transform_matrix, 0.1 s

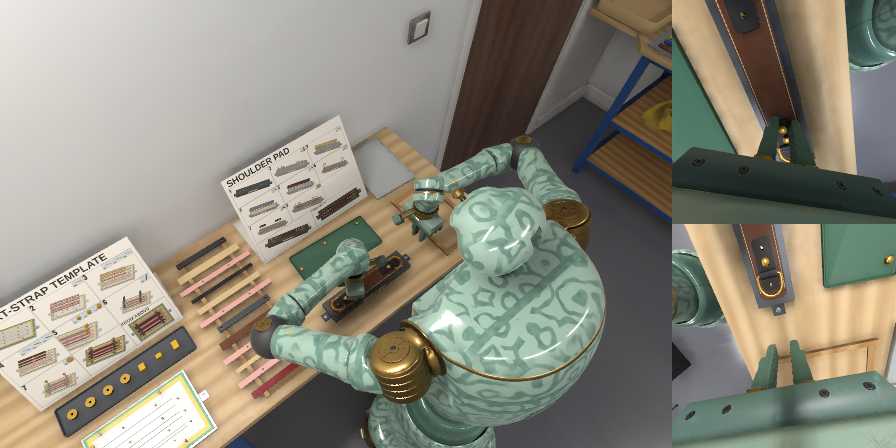R 363 -151 100, 0 0 -100, 100 -1 0, 18. L 362 104 43, -1 0 -100, -86 51 1, 16. Base. Camera -77 474 1277, 44 -32 -84, -62 -78 -3
right matrix: 0.013 1.000 0.002 0.363 1.000 -0.013 0.005 -0.151 0.005 0.002 -1.000 0.100; gripper: 0.018
left matrix: -0.511 -0.860 -0.008 0.362 -0.860 0.511 0.005 0.104 0.000 0.009 -1.000 0.043; gripper: 0.016
base: 0.000 0.000 0.000

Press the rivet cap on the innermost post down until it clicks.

left matrix: -0.511 -0.860 -0.007 0.362 -0.860 0.511 0.004 0.104 0.000 0.008 -1.000 0.043; gripper: 0.026
